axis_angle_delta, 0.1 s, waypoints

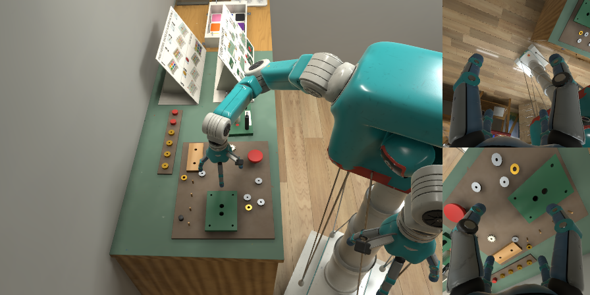R 170 -528 167, -1 -1 -100, 53 -85 0, 124, tips 0 -69 123, 68 0 123, 0 68 123, -69 0 123. L 418 -7 507, 0 0 -100, 0 -100 0, 126, tips 0 73 123, 73 0 123, 0 -73 123, -73 0 123. Base. Camera 782 -120 1165, -53 -35 -77, -48 87 -6

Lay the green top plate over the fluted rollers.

right position: 6.0 2.9 -2.8; rotation: 0.10 -0.13 -0.99 3.1; gripper: 12.4; thumb: 0.0 0.0 -0.1; index: 0.0 0.0 0.0; middle: 0.0 0.1 0.0; ring: 0.1 0.0 0.0
left position: 0.0 0.0 0.0
base: -0.1 0.0 0.0
